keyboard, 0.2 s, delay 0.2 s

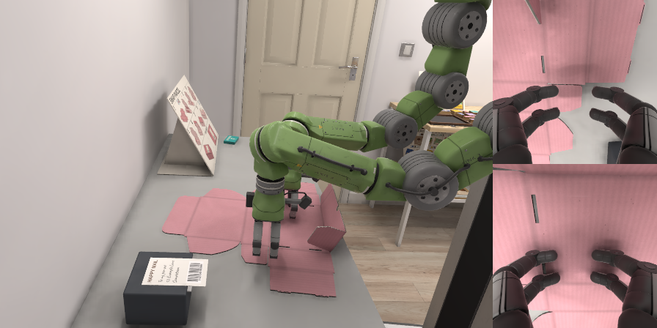R 141 542 908, -1 100 -1, -5 -1 -100, 45, tips 19 -31 131, 18 30 130, -18 30 131, -18 -30 130. L 73 500 683, 2 100 1, -9 1 -100, 44, tips 18 30 131, 18 -30 130, -18 -30 131, -18 30 131. Base. Camera 543, 2 40 92, 100 -6 0

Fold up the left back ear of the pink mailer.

R> z12 thumb 0 0 1 L> a2 f13 w3 i2
